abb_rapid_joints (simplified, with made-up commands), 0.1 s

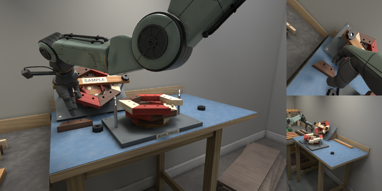R joints -70 39 59 -30 -73 35, 406 639 90, 11 -16 -98, 83 57 0, 57, tips 20 18 148, 31 94 150, 9 94 150, -13 49 79. Torso joints 689. Base. Camera -153 251 281, 96 17 -22, 17 -99 -1
MoveAbsJ [-70.4,38.5,59.4,-30.0,-73.3,34.7], v10, fine, tool0;
g_MoveTo 57.0;
Set_thumb [19.9,18.3,148.3];
Set_index [30.6,94.4,149.8];
Set_middle [8.6,94.3,149.7];
Set_ring [-13.3,48.5,79.4];
Set_torso [688.9];
Set_base [0.0,0.0,0.0];

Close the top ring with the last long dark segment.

MoveAbsJ [-70.2,40.9,51.9,-29.1,-66.8,33.4], v300, fine, tool0;
g_MoveTo 56.7;
Set_thumb [19.8,18.1,148.3];
Set_index [30.8,94.6,149.9];
Set_middle [8.7,95.0,149.7];
Set_ring [-13.3,48.5,79.5];
Set_base [0.2,0.0,0.0];
